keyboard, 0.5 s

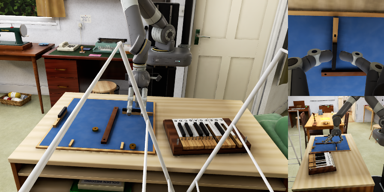R -9 506 1001, 0 100 -5, -7 -5 -100, 13, tips 0 -19 158, 30 125 157, 0 17 160, -30 125 157. Base. Camera 570, 1 42 91, 100 -3 0

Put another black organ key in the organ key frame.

> f7 w1 x1
